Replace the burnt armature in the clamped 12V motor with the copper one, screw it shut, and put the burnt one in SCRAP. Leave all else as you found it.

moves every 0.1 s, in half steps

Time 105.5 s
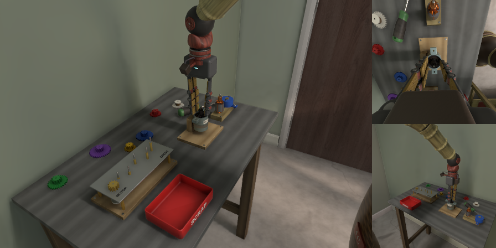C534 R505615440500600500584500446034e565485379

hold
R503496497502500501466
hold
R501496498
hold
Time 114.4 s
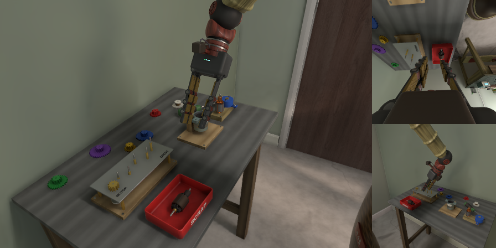C534 R500597399470585456583501445036e576472370

R543496631527500483500
R546500631527498483500
R546502631528498482500
R546502631528498482500
R546502631528500482500
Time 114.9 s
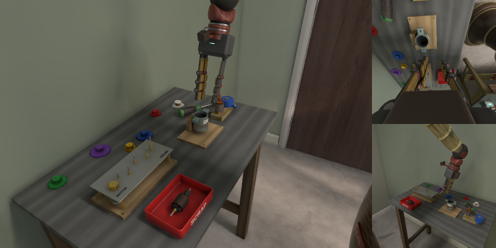C534 R511597432484596476584500445036e577474379

R545504628527500483500
R544506626527500483500
R542514612524498483500
R536524594520498488500
R529536568515498491500
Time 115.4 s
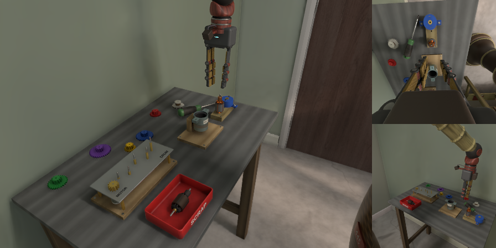C534 R521600461497600494584500446036e576481388

R524544543511500493500
R517540524508500496500
R510530510
R506514505
hold
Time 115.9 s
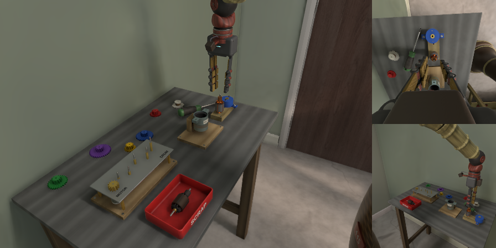C534 R524609468499600499584500446036e575487392

hold
hold
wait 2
R501502496
R501510496
R501524496
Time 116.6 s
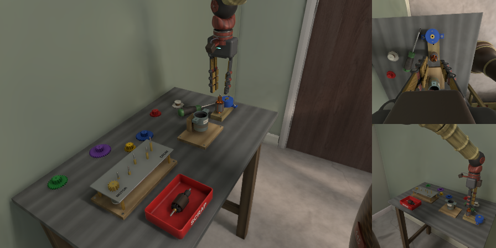C534 R524610468499600500584500446036e575488392

R501532496
R501534496501500498500
R501528498
R501518498
R501508498
